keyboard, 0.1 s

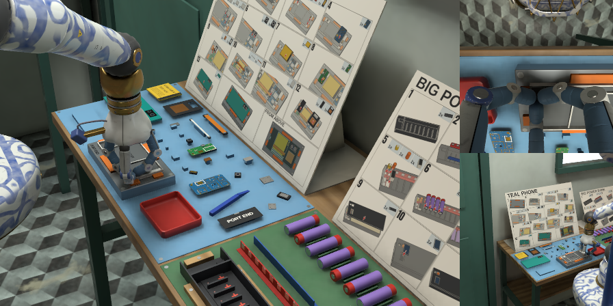R -187 687 1005, 0 100 0, 2 0 100, 4, tips 0 -9 133, 9 5 133, -9 5 133. Base. Camera 717, 0 53 85, 100 0 0

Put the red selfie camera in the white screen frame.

> z4 thumb 0 -1 0 index 1 0 0 middle -1 0 0
